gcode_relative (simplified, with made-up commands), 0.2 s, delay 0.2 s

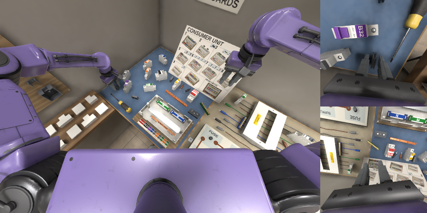R 416 -293 246, 0 0 -100, 36 93 0, 28. L 552 294 29, 0 0 -100, -81 59 0, 28. Base. Head 0 64. Camera 113 0 617, 44 0 -90, -1 -100 0

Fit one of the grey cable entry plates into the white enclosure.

T2 G91 G1 X0.0 Y0.0 Z0.0 A0.0 B0.0 C0.0 S0.0
